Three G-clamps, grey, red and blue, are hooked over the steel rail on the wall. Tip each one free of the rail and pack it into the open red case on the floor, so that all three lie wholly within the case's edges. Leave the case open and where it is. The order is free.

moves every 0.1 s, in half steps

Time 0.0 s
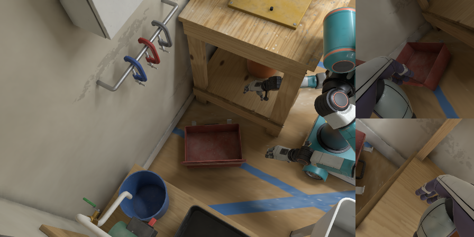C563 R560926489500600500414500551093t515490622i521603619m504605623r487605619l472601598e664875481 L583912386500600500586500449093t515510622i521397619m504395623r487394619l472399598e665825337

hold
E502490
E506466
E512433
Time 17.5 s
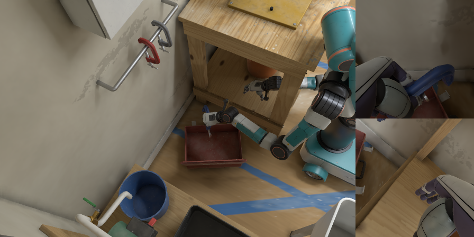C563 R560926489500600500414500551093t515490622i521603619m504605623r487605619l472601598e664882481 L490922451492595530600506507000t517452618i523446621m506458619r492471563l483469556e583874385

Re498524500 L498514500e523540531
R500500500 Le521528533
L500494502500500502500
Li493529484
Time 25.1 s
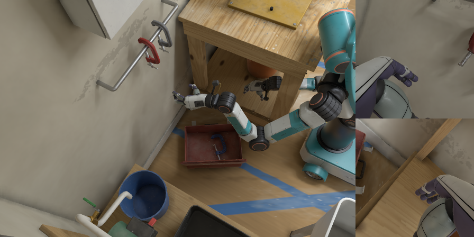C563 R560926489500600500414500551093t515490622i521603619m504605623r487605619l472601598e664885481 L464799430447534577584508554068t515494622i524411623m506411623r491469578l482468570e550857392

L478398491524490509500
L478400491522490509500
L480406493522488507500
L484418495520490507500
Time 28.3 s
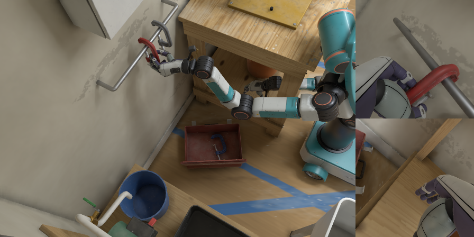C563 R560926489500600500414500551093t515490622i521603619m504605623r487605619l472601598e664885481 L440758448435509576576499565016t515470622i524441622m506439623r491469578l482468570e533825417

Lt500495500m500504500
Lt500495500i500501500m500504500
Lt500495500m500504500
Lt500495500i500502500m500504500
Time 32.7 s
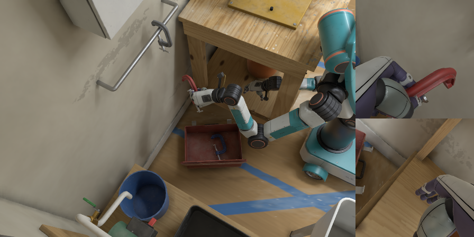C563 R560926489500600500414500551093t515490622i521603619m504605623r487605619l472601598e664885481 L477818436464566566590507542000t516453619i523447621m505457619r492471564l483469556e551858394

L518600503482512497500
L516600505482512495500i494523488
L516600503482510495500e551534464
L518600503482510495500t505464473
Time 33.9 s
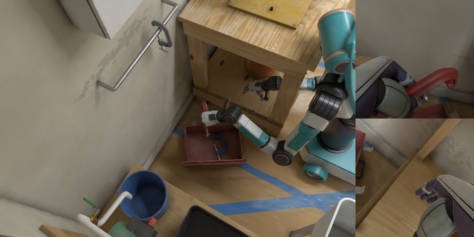C563 R560926489500600500414500551093t515490622i521603619m504605623r487605619l472601598e664885481 L489890438486591539599508515000t516453619i524448620m505457619r492471564l483469556e583876378

L518600499488508498500
L516600499488508498500
L518602499490506496500
L518602497490504498500
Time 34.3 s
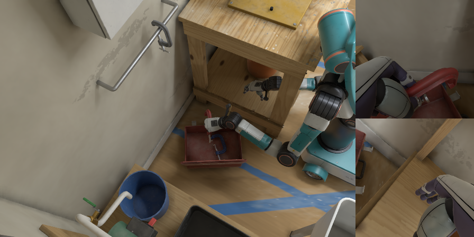C563 R560926489500600500414500551093t515490622i521603619m504605623r487605619l472601598e664885481 L493914438491594532599507509000t516453619i524448620m505457619r492471564l483469556e589878377

L516600495492504498500
L516600495494504498500
L518602495494504498500
L518602495494504500500
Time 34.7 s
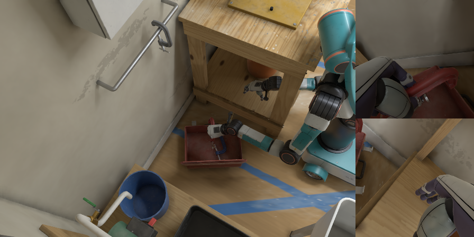C563 R560926489500600500414500551093t515490622i521603619m504605623r487605619l472601598e664885481 L497938437493596527600506505000t516453619i524448620m505457619r492471564l483469556e593880380

L516600493494504500500e503506520
L518600495494504498500e495504526
L516598495494502500500e491504534
L514594495494502500500e488504542
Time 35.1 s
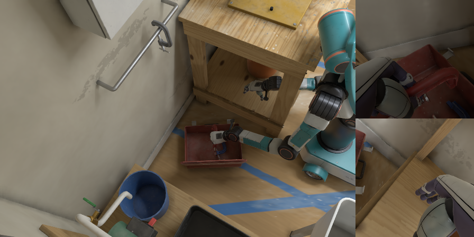C563 R560926489500600500414500551093t515490622i521603619m504605623r487605619l472601598e664885481 L500962435494597523600505502000t516453619i524448620m505457619r492471564l483469556e592881386

L512586494
L510572496
L512556498
L520542499
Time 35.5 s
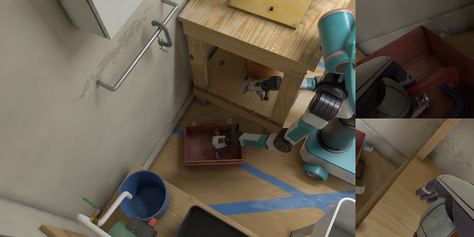C563 R560926489500600500414500551093t515490622i521603619m504605623r487605619l472601598e664885481 L503978435495597522600505501000t516453619i524448620m505457619r492471564l483469556e588881396

L524530499
L524518501
L522514497t505464473i493523488m499510493
L512508498
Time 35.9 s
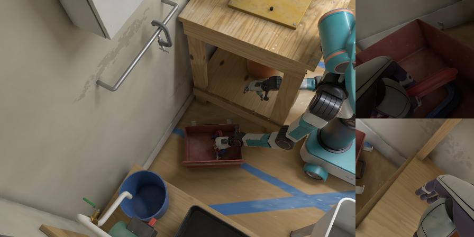C563 R560926489500600500414500551093t515490622i521603619m504605623r487605619l472601598e664885481 L508982435494597522600505501000t516453619i524447621m505458619r493471562l482469556e590882400

Lm499510494
L502502500m499509494
Li493524487
hold
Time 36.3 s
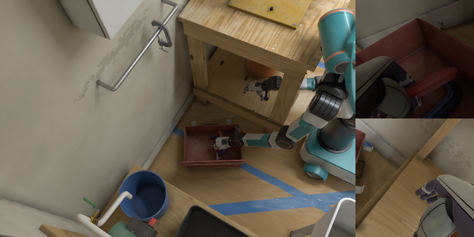C563 R560926489500600500414500551093t515490622i521603619m504605623r487605619l472601598e664885481 L508982434494598521600505502000t516453619i524447621m505458619r493471562l482469556e591882400

hold
L502504502t504467477i494521489m499508495
L504508504504502500500t501484492i497510496m500504498r500500501
L506510504t500501500i500499500m500499500r500500501l500500501
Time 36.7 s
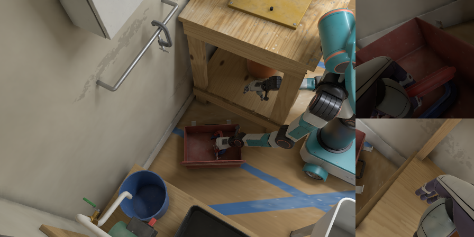C563 R560926489500600500414500551093t515490622i521603619m504605623r487605619l472601598e664885481 L509983435494597522600506501000t516454619i524447621m505458619r493471561l482469556e590882401

L504508504r499500500l499500500
L504504502r499500500l501500500
L502502502t499500499i500501500m500499500l501500500
Lt499501500i500499501m500496501r500500501l501500501
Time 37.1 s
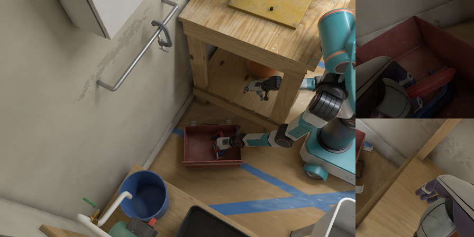C563 R560926489500600500414500551093t515490622i521603619m504605623r487605619l472601598e664885481 L510985436495597523600505501000t517456619i525445621m505457619r492472561l482469556e590882403

L500500500t499506500i500495501m500489501r500500503l500500502
Lt498514502i500491502m501483503r499499511l500500508
L498496500t497520502i499489501m501482503l500499510
L496484500t498522501i499490500m501484502r499499505l501499505
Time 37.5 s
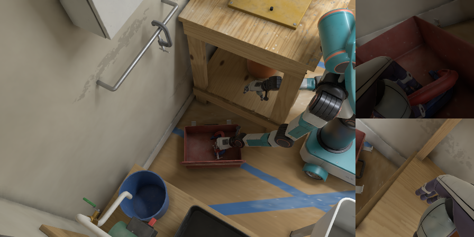C563 R560926489500600500414500551093t515490622i521603619m504605623r487605619l472601598e664885481 L509984436495597523600505501022t515473621i524434623m506438622r492471572l482469564e590882403

L496472498t499521500i499490500m500486502r500499503l501500505
L496454498502498500500t500519499i500490500m500487501r500499503l501500505
L496436500t500516498i500489499m500488500r500499503
L500418496504498500500t500512498i500489499m500489500r500499503
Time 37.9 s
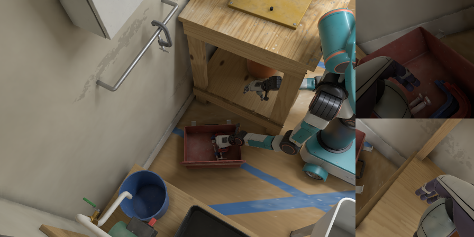C563 R560926489500600500414500551093t515490622i521603619m504605623r487605619l472601598e664885481 L508972435494597524600505502062t514498620i524421623m506421623r492469576l482469569e596883394

L506404496506498500500t501502500i500489499m500489500l500499502
L506394496506498502500t501496502i500492500m500491500e533494431
L504392496506498502500t501494502r499500501
L504392494506498502500t500496501
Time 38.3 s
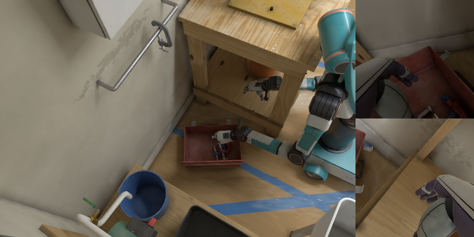C563 R560926489500600500414500551093t515490622i521603619m504605623r487605619l472601598e664885481 L510949434493596528600506504069t515495622i524411623m506411623r491469578l482468570e603882379

L502390492506498504500
L502392494506498502500
L500392496508498502500
L498392498510496504500
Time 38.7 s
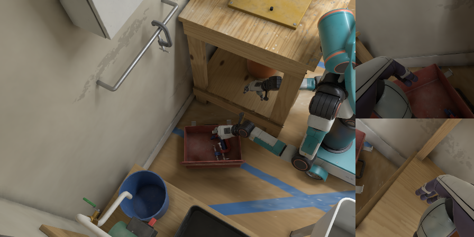C563 R560926489500600500414500551093t515490622i521603619m504605623r487605619l472601598e664885481 L510925433490594533599508507068t515494622i524411623m506411623r491469578l482468570e606880371

L496392496510494504500e495490476
L494394498510496504500
L490394500512496504500
L486394503514494503500
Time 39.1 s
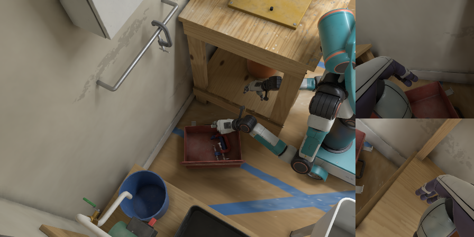C563 R560926489500600500414500551093t515490622i521603619m504605623r487605619l472601598e664885481 L508901433486590541599510512068t515494622i524411623m506411623r491469578l482468570e604878367

L484394503516492505500
L480394505518492507500
L478396507518492505500
L474398507518490505500e457498516
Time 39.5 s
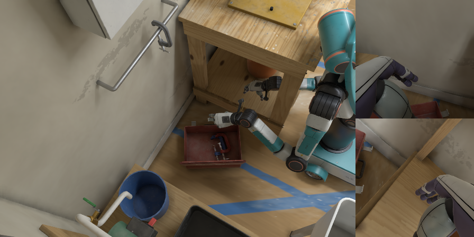C563 R560926489500600500414500551093t515490622i521603619m504605623r487605619l472601598e664885481 L503877435479583551597512520068t515494622i524411623m506411623r491469578l482468570e598878370

L472398507520490507500
L470398509522490507500
L468400511524490507500
L468400513524490509500
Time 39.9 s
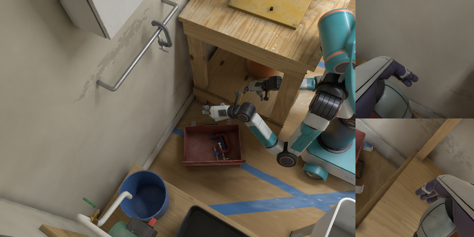C563 R560926489500600500414500551093t515490622i521603619m504605623r487605619l472601598e664885481 L496855437471572563595513529068t515494622i524411623m506411623r491469578l482468570e587877376

L468402511522488509500
L468402511522488507500
L468400513524488507500
L468400513524490509500e440476544
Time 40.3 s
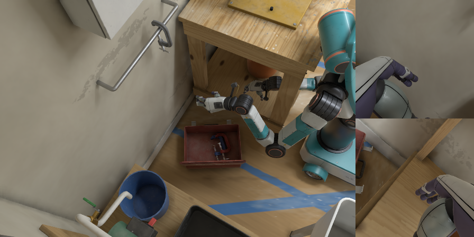C563 R560926489500600500414500551093t515490622i521603619m504605623r487605619l472601598e664885481 L489832440461557572591512540068t515494622i524411623m506411623r491469578l482468570e574875387

L468402513522490509500
L468402511522488507500
L468402513524488507500
L468402513522488509500
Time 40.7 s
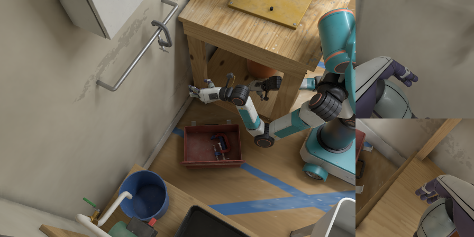C563 R560926489500600500414500551093t515490622i521603619m504605623r487605619l472601598e664885481 L481810443451542577586509550068t515494622i524411623m506411623r491469578l482468570e561867398

L468400513522490509500
L468400513524490509500
L468402513524488509500e454448548
L470402513522488507500e458444546
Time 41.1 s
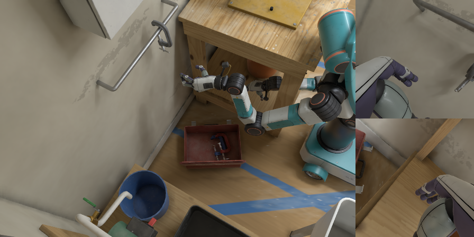C563 R560926489500600500414500551093t515490622i521603619m504605623r487605619l472601598e664885481 L473787447443524578581505558068t515494622i524411623m506411623r491469578l482468570e549856410

L470406511522488507500e462442545
L474416511520490507500
L478434511516492505500
L486450507512494506500
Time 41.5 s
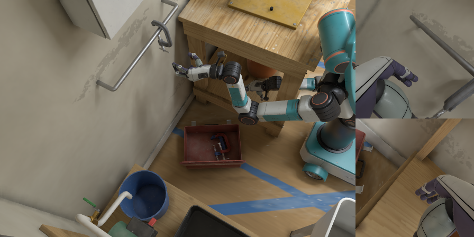C563 R560926489500600500414500551093t515490622i521603619m504605623r487605619l472601598e664885481 L468769449437511577577500564068t515494622i524411623m506411623r491469578l482468570e542844419

L490468504508496504500
L496484500
L500494500
hold
hold
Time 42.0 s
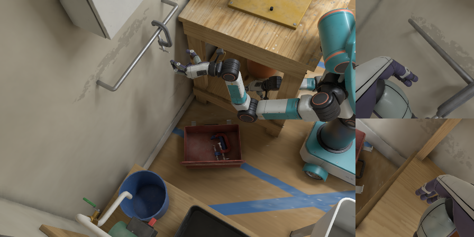C563 R560926489500600500414500551093t515490622i521603619m504605623r487605619l472601598e664885481 L467766449436508576576499565068t515494622i524411623m506411623r491469578l482468570e541841421

L493488516t500499500m500502500
L483476535t500496500i500503500m500505500e484472499
L476466551498500502500t500496500m500505500e478460495
L466466557t500496500i500504500m500505500e483454515
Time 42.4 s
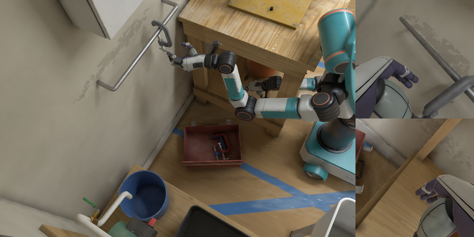C563 R560926489500600500414500551093t515490622i521603619m504605623r487605619l472601598e664885481 L462761458435509576576500565061t515491622i524414623m506416623r491469578l482468570e538836421

L460474564t500497500i500505500m500505500e487456523
L458484558i500505500m500505500e486462505
L467492539t500498500i500504500m500505500e488472498
L481496523t500497500i500504500m500505500e494484504
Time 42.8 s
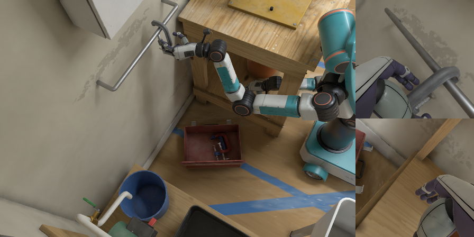C563 R560926489500600500414500551093t515490622i521603619m504605623r487605619l472601598e664885481 L454758469435509576576500565052t515487622i524420623m506422623r491469578l482468570e535827424

L490498510t500497500i500504500m500505500
Lt500496500i500505500m500505500
Lt500496500i500505500m500505500
Li500505500m500505500
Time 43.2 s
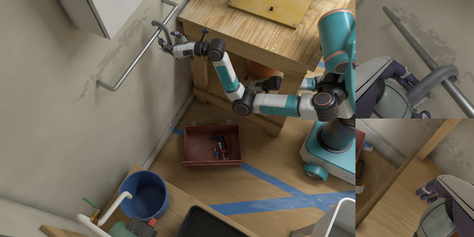C563 R560926489500600500414500551093t515490622i521603619m504605623r487605619l472601598e664885481 L453758470436509576576500565041t515483622i524426623m506428623r491469578l482468570e535827425

Lt500497500i500506500m500505500
Lt499497500i500506500m500505500
Lt499495500i500506500m500505500
Lt500495500i500506500m500505500
